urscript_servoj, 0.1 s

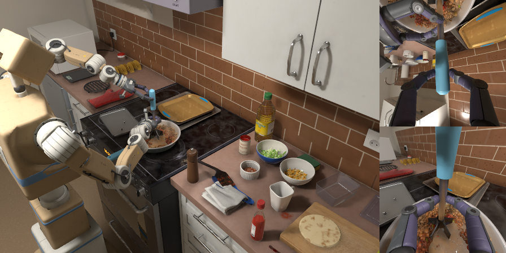R joints 29 2 -33 78 -15 -23 110, 584 23 1044, 75 62 -25, 64 -77 0, 8, tips 0 -13 145, 0 12 146. L joints 107 20 -113 91 -26 -16 32, 587 31 1165, 65 -51 -56, 62 79 0, 22, tips 0 19 145, 0 -20 146. Torso joints 611. Base. Camera -212 -1189 1946, 54 63 -56, 75 -66 -3
servoj([0.5106, 0.0313, -0.5775, 1.3668, -0.2603, -0.3938, 1.9136]) # right
rq_move(238) # right
set_thumb([0.000, -0.013, 0.145]) # right
set_index([0.000, 0.012, 0.146]) # right
servoj([1.8732, 0.3541, -1.9762, 1.5928, -0.4498, -0.2783, 0.5548]) # left
rq_move(211) # left
set_thumb([0.000, 0.019, 0.145]) # left
set_index([0.000, -0.020, 0.146]) # left
set_torso([0.611])
set_base([0.000, 0.000, 0.0000])

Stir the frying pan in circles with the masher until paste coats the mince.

rq_move(255) # right
set_thumb([0.000, 0.016, 0.128]) # right
set_index([0.000, -0.030, 0.116]) # right
servoj([1.8735, 0.3521, -1.9765, 1.5913, -0.4512, -0.2799, 0.5555]) # left
rq_move(240) # left
set_thumb([0.000, -0.012, 0.128]) # left
set_index([0.000, 0.024, 0.120]) # left
set_base([0.000, 0.000, -0.0005])
